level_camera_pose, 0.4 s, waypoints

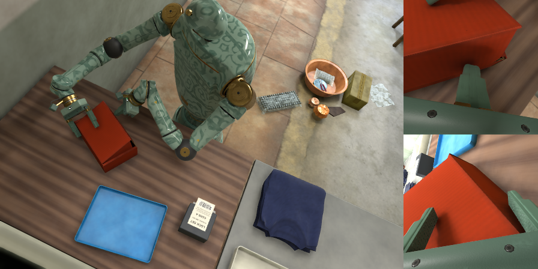R -295 1134 608, 54 46 -70, -74 66 -14, 100. L -178 1116 695, -60 79 -9, -16 -1 99, 0. Base. Camera 1226, 15 86 48, 98 -18 0
R426783402554546430426566486100 L455779424440579491484499599000 B500500500

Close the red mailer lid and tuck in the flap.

R427784403554546429425564484100 L456780424440579490484500599004
